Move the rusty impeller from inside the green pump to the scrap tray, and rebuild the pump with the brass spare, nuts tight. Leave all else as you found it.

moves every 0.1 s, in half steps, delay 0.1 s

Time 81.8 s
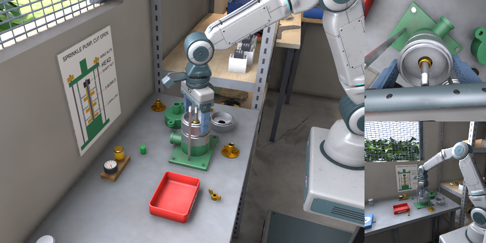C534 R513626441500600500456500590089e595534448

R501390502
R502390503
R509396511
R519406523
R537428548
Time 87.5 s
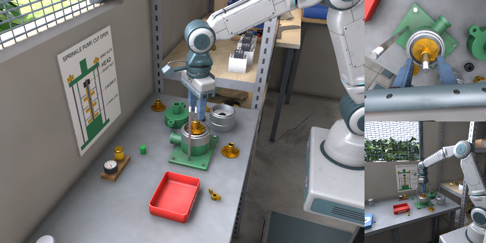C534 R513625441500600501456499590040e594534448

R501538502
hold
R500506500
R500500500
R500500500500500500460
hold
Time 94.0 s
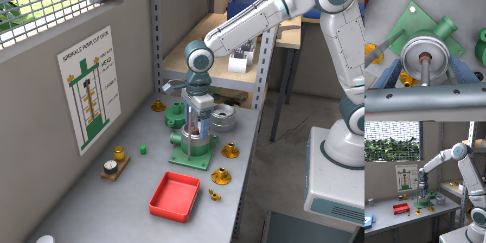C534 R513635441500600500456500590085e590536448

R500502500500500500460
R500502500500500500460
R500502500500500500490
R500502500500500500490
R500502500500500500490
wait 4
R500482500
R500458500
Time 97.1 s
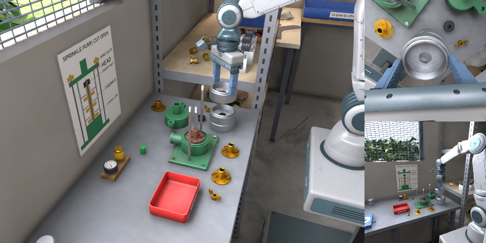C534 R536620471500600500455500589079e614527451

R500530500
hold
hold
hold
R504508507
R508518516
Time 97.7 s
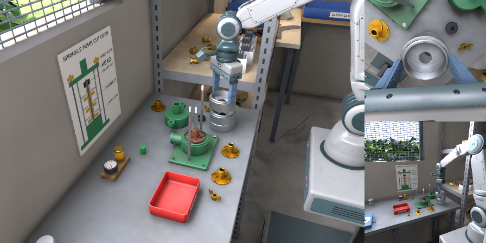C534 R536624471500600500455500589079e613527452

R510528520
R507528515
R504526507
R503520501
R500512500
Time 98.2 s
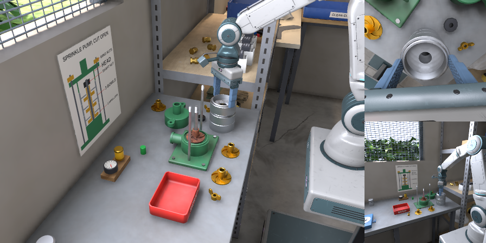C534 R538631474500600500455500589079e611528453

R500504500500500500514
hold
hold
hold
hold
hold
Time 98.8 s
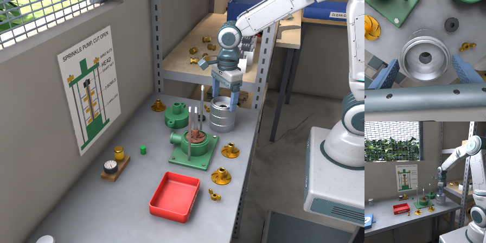C534 R538632474500600500455500589093e610528453

R500478500
R498454497500500500489
R493424488
R486406478500500500482
R474400466
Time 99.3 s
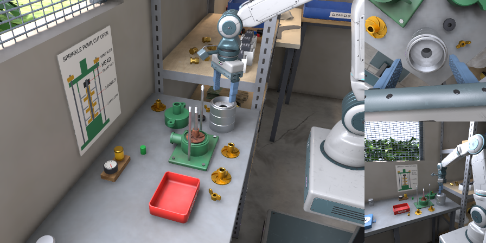C534 R536618472500600500455500589065e615527451

R466404453500502500483
R455418439
R450430430500500500492
R441450421
R438470416
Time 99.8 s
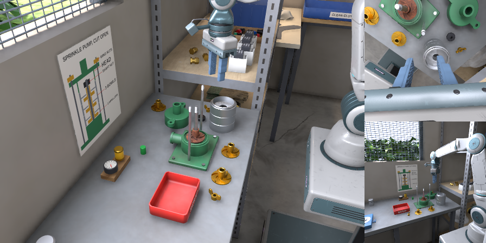C534 R525598457500600500455500589040e612527449

R439504418500502500500
R446536428
R461572449
R477596470
R490610487
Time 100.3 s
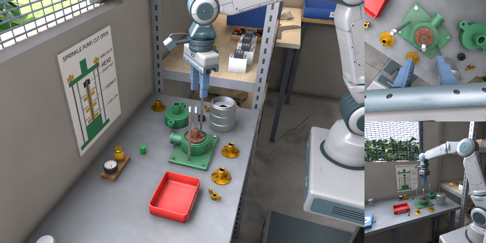C534 R513609441500600501456500590040e599532447

R496612498
R500602500
R501586502
R500562500
R500540500500500500500
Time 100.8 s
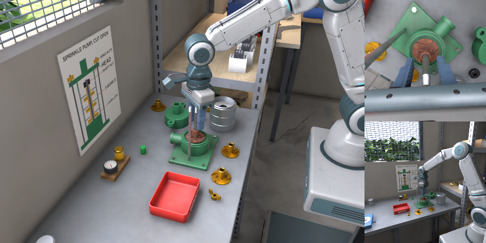C534 R513633441500600500456500590040e591535448

R500518500
hold
R501502502500500500460
hold
hold
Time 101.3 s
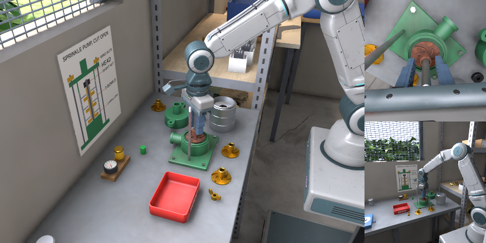C534 R513635441500600500456500590020e590536448

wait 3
R500480500
R500452500
R500414500
R502392499
R502380499
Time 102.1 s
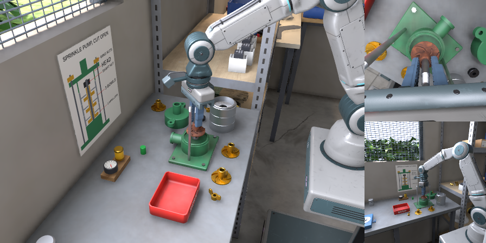C534 R513624441500600500456500590020e596533448

R502378499
R499382491
R495390477
R486414447
R476442420
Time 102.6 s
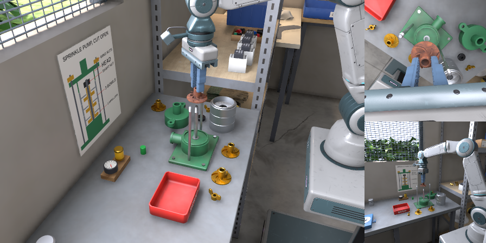C534 R512594438500600500456500590020e599532446

R470480399
R467508391
R470532391
R471548396498498501500
R473564404
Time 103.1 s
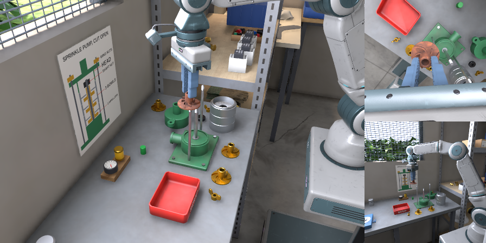C534 R505593412500600501456499590020e587538437

R473574411
R478586422500500500500
R481596432
R487604452
R491606470e468530490
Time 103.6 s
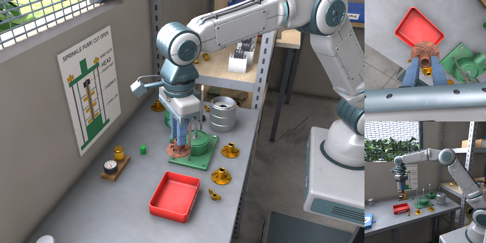C534 R499615391500600500455500589020e576546429

R494590487
R498566497
R500534500
hold
hold
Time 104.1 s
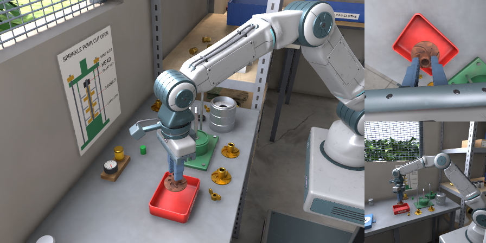C534 R498632389500600500455500589020e573550428

hold
hold
R500518500
R498540501
R498562501
R498566501
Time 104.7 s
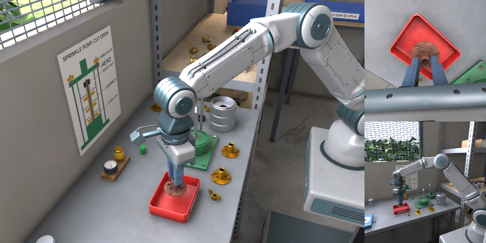C534 R497639389500600500455500589020e571552428

R501554502
R501536502
R501516502
R500504500500500500520
hold
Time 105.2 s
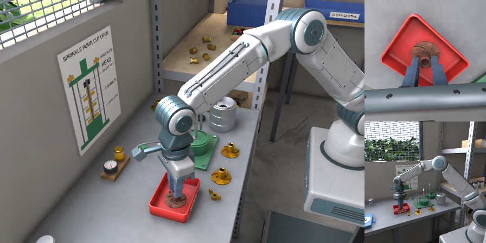C534 R498647389500600500455500589026e569554427

hold
hold
hold
hold
R501478502
R500456504
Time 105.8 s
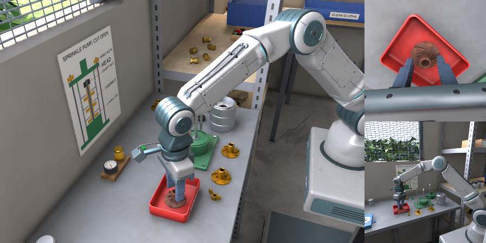C534 R498647389500600500455500589040e569554428

R497440525500504500500
R492440552500508500500
R486448584500510500500
R484460604500512500500
R484474614500514500500
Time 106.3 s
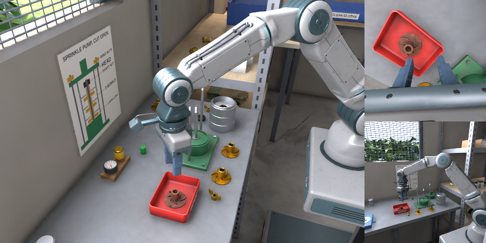C534 R495633404500600500461500592040e573548435

R482482615500516500500
R481486618500516500500
R481492618500516500500
R482496619500518500500
R483498617500518500500
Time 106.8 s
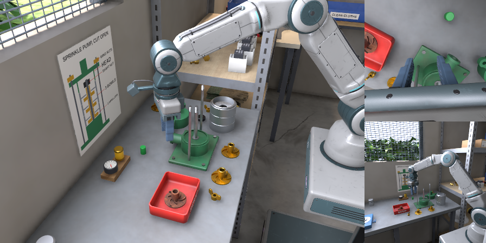C534 R491630434500600500475500597040e574547446

R481500618502518499500
R481502618502518499500
R481506618500516500500
R484508618500516500500
R481510618500518500500
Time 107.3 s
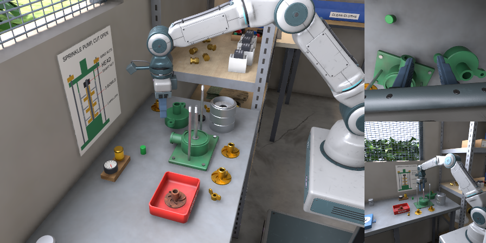C534 R486631464500600500490500599040e571552457

R482512615500518500500
R483516617500516500500
R483518617501514502500
R482526615501514502500
R484532607500512500500
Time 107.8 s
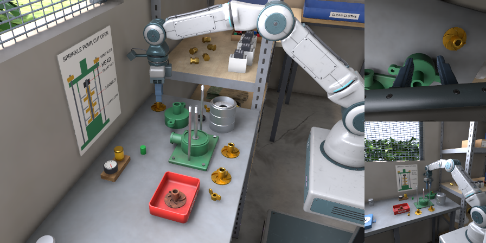C534 R481635493500600500504500600040e565562470

R488536583500510500500
R492534552
R496522524501504502500
hold
hold
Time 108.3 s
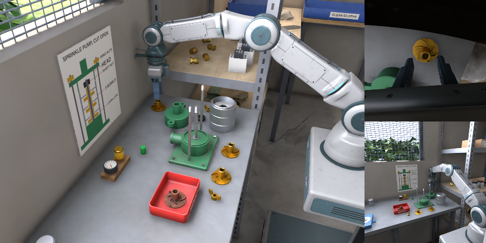C534 R480642505500600500509500600040e561571476

hold
hold
R502514499
R502528499
R503534501
R501528502
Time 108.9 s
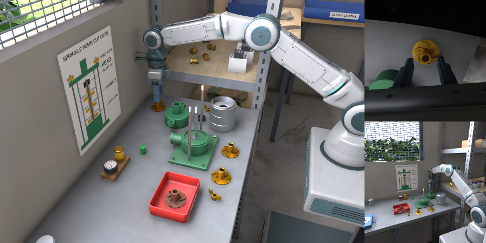C534 R480646505500600500509500600040e561571476

hold
R500506500
hold
R500500500500500500460
hold
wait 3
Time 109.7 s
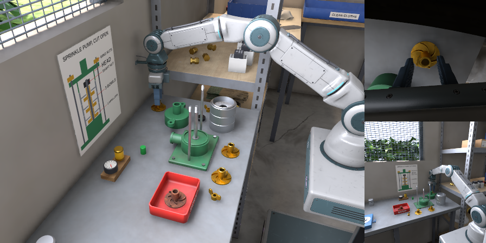C534 R480648505500600500509500600028e561572476

hold
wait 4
R501480497
R505456492500498500500
R513428475500492500500
R524414455500486500500
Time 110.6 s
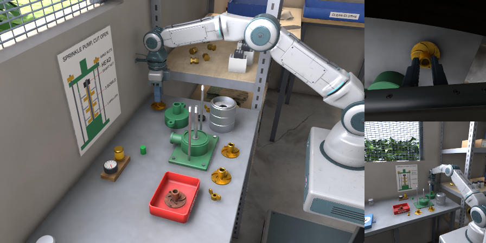C534 R480643504500600500508500600020e563568475

R530406439500484500500
R535408431500482500500
R537412427500482500500
R538416425501480497500
R540418421501480497500
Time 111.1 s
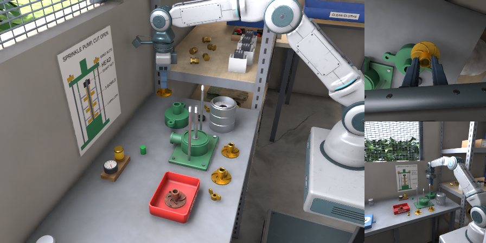C534 R489620488499600500494500600020e575551466

R540422421500478500500
R542424420500478500500
R543426417500478500500
R543432414499480498500
R547436412499480498500
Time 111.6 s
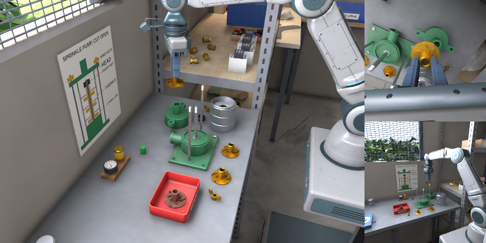C534 R499601468500600501475499597020e587539456

R549442408499480498500
R548454407500482500500
R543482414500484500500
R536510428500488500500
R524532455497490499500
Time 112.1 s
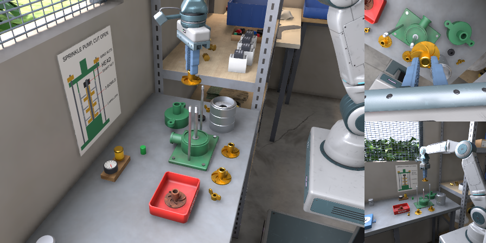C534 R511591445500600501460499592020e599532449

R511540476497494499500
R504530495500496500500
hold
hold
hold
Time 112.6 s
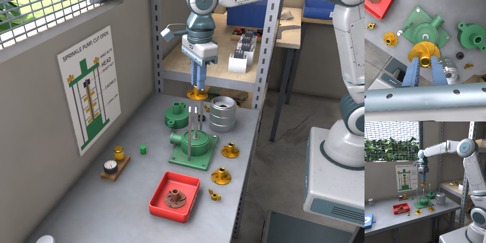C534 R513598441500600501456500590020e600531448

hold
hold
R500516500
R498532501
R498542501
R498538501
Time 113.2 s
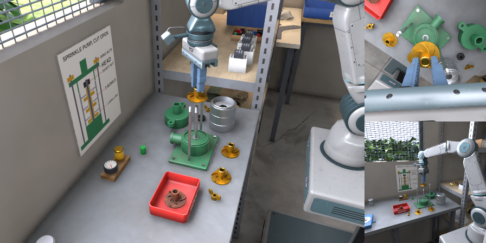C534 R513602441500600500456500590020e599532448

R500536500
R500538500
R502550499
R502564499
R502578499
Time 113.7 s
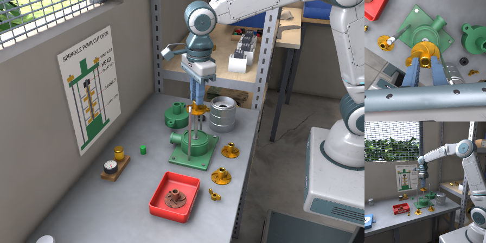C534 R513613441500600500456500590020e597533449

R500582500
R500576500
R500566500
R500548500
R500534500
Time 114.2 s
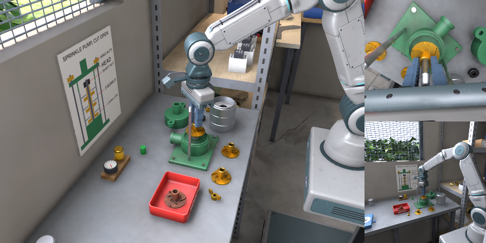C534 R513632441500600500456500590019e591536450

R500516500
hold
hold
R500504500500500500521
R500500500
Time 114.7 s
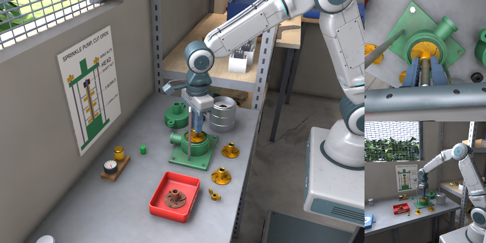C534 R513635441500600500456500590019e590536450

R500482500
R502458499
R503424501
R503402501
R501390502
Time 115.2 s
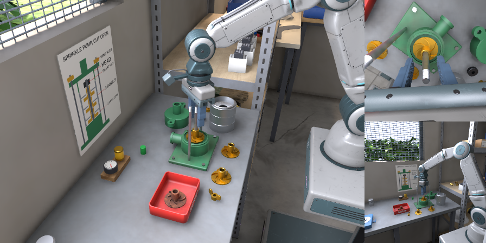C534 R513622441500600500456499590040e595534449

R502390503499500498517
R511396514
R520410528500500500528
R534444547
R545482561500500500520
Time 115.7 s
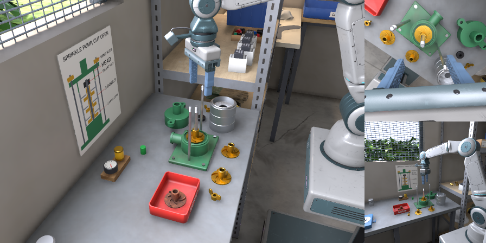C534 R517598446499600500456500590073e604530449

R552522572
R555546574500500500504
R553566573
R549574568
R546578563
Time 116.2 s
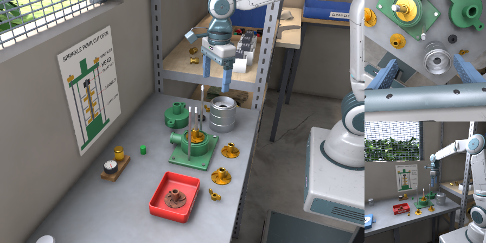C534 R530610464500600500456500590097e613527450

R543576558502498499500
R535564549
R524548535
R513526518500500500500
hold
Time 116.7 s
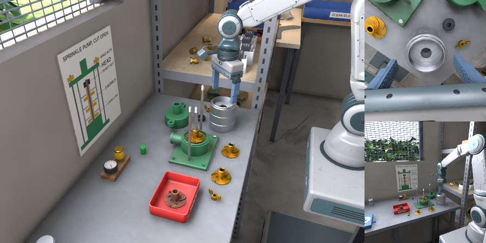C534 R538624474500600500455500589097e614527453

hold
hold
R500514500500500500488
R500530500
R500536500
R498530501
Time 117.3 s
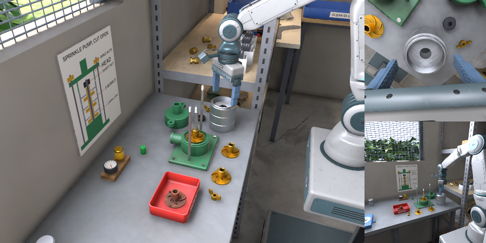C534 R538628474500600500455500589097e612528453

R500518500
hold
hold
R500500500500500500460
R500500500500500500460
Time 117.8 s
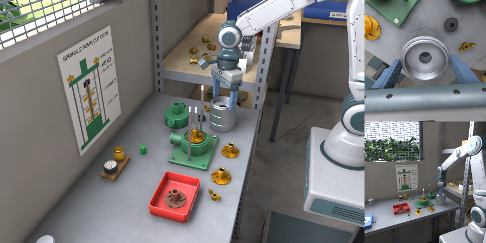C534 R538631474500600500455500589079e611528454

R500500500500500500490
R500500500500500500490
R500500500500500500490
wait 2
R500478500
R500452500
R500416500
R502394499
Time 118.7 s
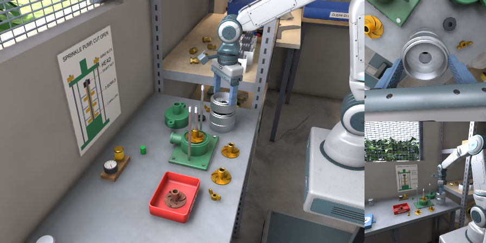C534 R538623474500600500455500589079e614527452

R500382500
R499386498
R490400487
R478418469
R458438444
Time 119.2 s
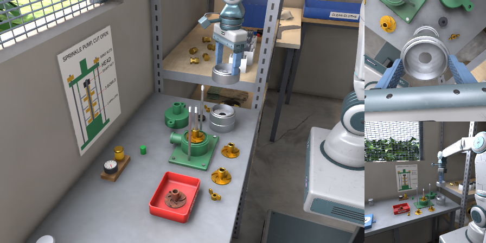C534 R536596472500600500455500589079e620526449

R443454423
R432470410500502500500
R429486405
R429504408
R435520414
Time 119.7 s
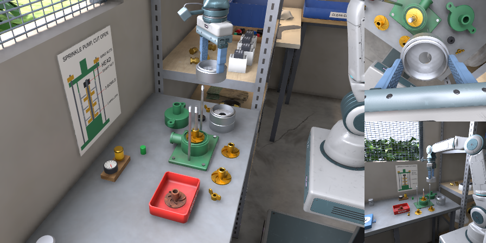C534 R519590450500600501456500590079e607529449

R454534437
R472540463
R489526486
hold
hold
